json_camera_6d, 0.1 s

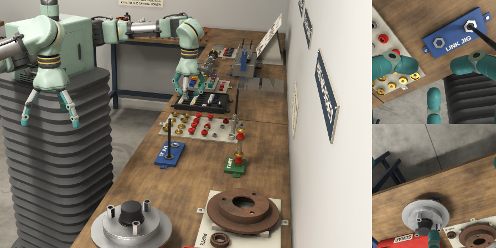R -370 -20 1235, -2 92 40, 88 -17 44, 142, tips 0 -82 147, 71 41 147, -71 41 147. L 7 -101 1604, -3 92 40, -19 39 -90, 40, tips 0 29 133, 25 -14 133, -24 -14 132. Base. Camera 776, 3 -91 -40
{"right": {"position": [-0.370, -0.020, 1.235], "rotation": [-0.468, -0.365, 0.805, 0.883, -0.168, 0.438], "gripper": 0.142, "thumb": [0.000, -0.082, 0.147], "index": [0.071, 0.041, 0.147], "middle": [-0.071, 0.041, 0.147]}, "left": {"position": [0.007, -0.101, 1.604], "rotation": [0.982, 0.103, -0.161, -0.189, 0.388, -0.902], "gripper": 0.040, "thumb": [0.000, 0.029, 0.133], "index": [0.025, -0.014, 0.133], "middle": [-0.024, -0.014, 0.132]}, "base": [0.000, 0.000, 0.000]}

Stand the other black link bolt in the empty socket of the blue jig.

{"right": {"position": [-0.370, -0.020, 1.234], "rotation": [-0.468, -0.365, 0.805, 0.884, -0.167, 0.438], "gripper": 0.142, "thumb": [0.000, -0.082, 0.147], "index": [0.071, 0.041, 0.147], "middle": [-0.071, 0.041, 0.147]}, "left": {"position": [0.055, -0.124, 1.659], "rotation": [0.983, 0.099, -0.153, -0.180, 0.391, -0.902], "gripper": 0.042, "thumb": [0.000, 0.029, 0.132], "index": [0.025, -0.014, 0.132], "middle": [-0.025, -0.014, 0.132]}, "base": [0.000, 0.000, 0.000]}
